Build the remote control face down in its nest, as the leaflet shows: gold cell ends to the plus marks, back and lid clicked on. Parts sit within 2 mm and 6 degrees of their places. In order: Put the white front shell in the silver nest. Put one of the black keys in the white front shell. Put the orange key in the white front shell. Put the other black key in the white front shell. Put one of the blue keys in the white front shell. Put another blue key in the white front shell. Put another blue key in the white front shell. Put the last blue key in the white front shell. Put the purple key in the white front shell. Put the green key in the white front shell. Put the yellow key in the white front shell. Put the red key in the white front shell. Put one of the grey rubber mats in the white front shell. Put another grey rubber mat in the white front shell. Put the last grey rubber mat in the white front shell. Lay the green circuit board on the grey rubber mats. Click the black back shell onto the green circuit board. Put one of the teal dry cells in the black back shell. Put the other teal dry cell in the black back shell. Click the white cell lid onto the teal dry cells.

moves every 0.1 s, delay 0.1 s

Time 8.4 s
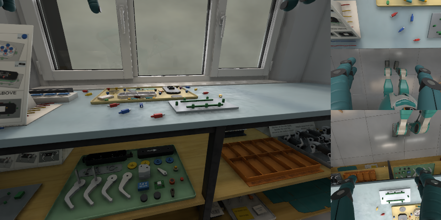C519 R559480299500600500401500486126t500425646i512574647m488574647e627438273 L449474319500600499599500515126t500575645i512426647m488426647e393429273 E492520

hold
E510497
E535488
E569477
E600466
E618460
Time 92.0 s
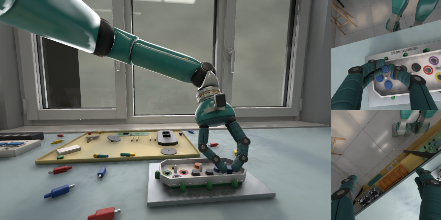C506 R593482244500600500417500556126t500425646i512574647m488574647e626440179 L533530317511586450403519511007t500513645i512491645m488487646e455456343 E534506

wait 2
L500502500
L500503500
L500503500m500503499
Lt500499500m500501500
Lt500501500i500499500m500499500
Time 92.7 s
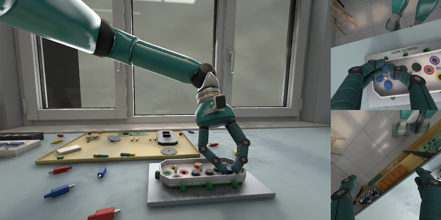C506 R593482244500600500417500556126t500425646i512574647m488574647e626440179 L533531317511586450403519511007t500513645i512491645m488487646e455457343 E534506

Lt500503500i500497500m500498500
Lt500504500i500496500m500497500
hold
Lm500499500
Lt500503500m500501499
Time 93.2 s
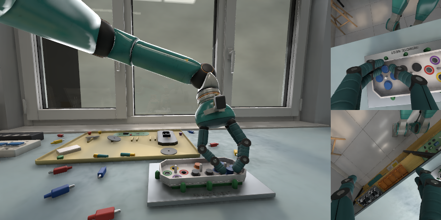C506 R593482244500600500417500556126t500425646i512574647m488574647e626440179 L533531317511586450403519511012t500515645i512487645m488483646e455457343 E534506

hold
Lm500501500
Lt500502501
hold
Lm500501500
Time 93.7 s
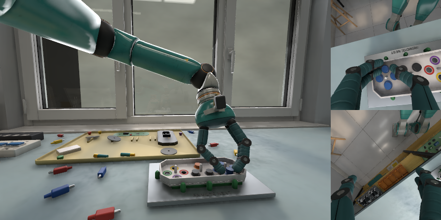C506 R593482244500600500417500556126t500425646i512574647m488574647e626440179 L533531317511586450403519511014t500517645i512487645m488484646e455457343 E534506

L500500500t500502501
L500496500
L500491500
L501488500i500498500m500499500
L500489500i500497501
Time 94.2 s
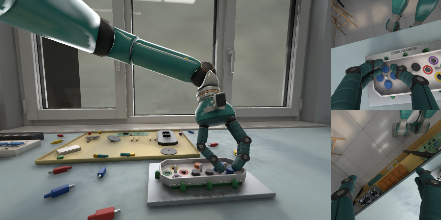C506 R593482244500600500417500556126t500425646i512574647m488574647e626440179 L533529317511586450403519511015t500518646i512487645m488485646e455456343 E534506

L500493500t500499500m500499501
hold
hold
hold
L500498503500506500500t500503500i500497501m500497500
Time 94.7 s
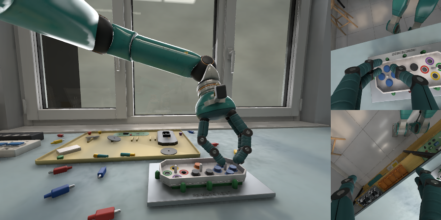C506 R593482244500600500417500556126t500425646i512574647m488574647e626440179 L533526317511586450403519511017t500518646i512484646m488484647e455454342 E534506

L500496506500514500500
L499493513500523500500i500497500
L498492519501530500500
L499493520501534499500
L499495518500536500500e533499494
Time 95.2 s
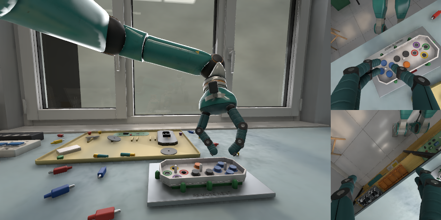C506 R593482244500600500417500556126t500425646i512574647m488574647e626440179 L531522324490586450417520552023t500521646i512481647m488481647e465456342 E534506

L498496518500536500500e534498493
L498496518501536500500e529502493
L498497519501537500500e527504493
L498498521500537500500e523501492
L497499523500537500500e519497492
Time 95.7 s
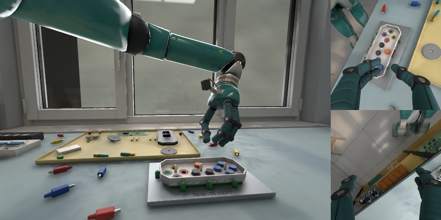C506 R593482244500600500417500556126t500425646i512574647m488574647e626440179 L530520333463586464461521590023t500521646i512481647m488481647e478456339 E534506

L496499523500536500500e515492493
L495501524500536500500e512490494
L496501524500536500500e506491496
L497499523500537499500
L496502521500537500500
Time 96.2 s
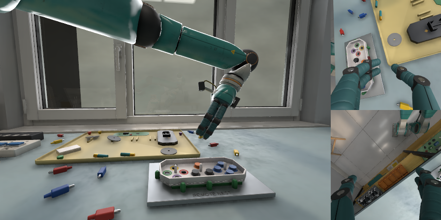C506 R593482244500600500417500556126t500425646i512574647m488574647e626440179 L527520347449586494525522594023t500521646i512481647m488481647e486453336 E534506

L495500521500537500500
L495500520500536500500
L496500520500536500500
L496500519500536501500
L495500519500537501500
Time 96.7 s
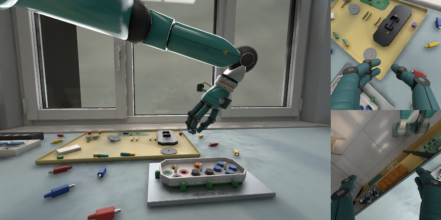C506 R593481244500600500417500556126t500425646i512574647m488574647e626440179 L525520359456586527579522557023t500521646i512481647m488481647e480449337 E534506

L495500519500536500500
L494500519500536500500
L494500519500536500500
L494500521500536501500
L494501523500536501500
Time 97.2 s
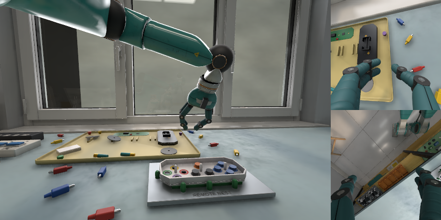C506 R593482244500600500417500556126t500425646i512574647m488574647e626440179 L522520370482586548597523496023t500521646i512481647m488481647e464446340 E534506

L494502524500537500500
L493502525500537500500
L493502524500536500500
L494502522501536500500
L494503521501536501500e471501495
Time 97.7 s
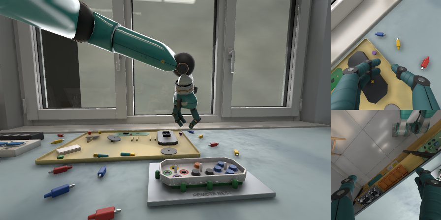C506 R593481244500600500417500556126t500425646i512574647m488574647e626440179 L519522383515586549573524436023t500521646i512481647m488481647e443448340 E534506

L494504520501536501500e479502496
L495505519501533500500
L495506517501531500500
L496506517501529500500
L496508519501528500500e497521503
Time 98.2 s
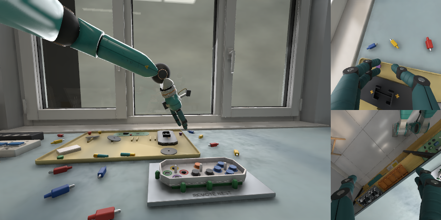C506 R593482244500600500417500556126t500425646i512574647m488574647e626440179 L517525392540586532522525406023t500521646i512481647m488481647e432450338 E534506

L496510517501525500500e501525505
L497512512501519501500e504520503
L499509506501512500500
L500505502
hold
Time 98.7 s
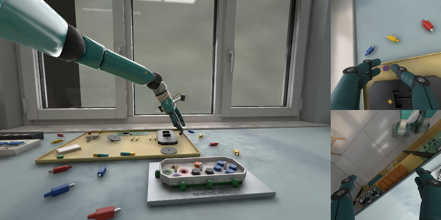C506 R593481244500600500417500556126t500425646i512574647m488574647e626440179 L516529398549585517489526404023t500521646i512481647m488481647e433460340 E534506

hold
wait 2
L501506501500500501500
L501512502500501501500
L501513502500501501500
L500509501
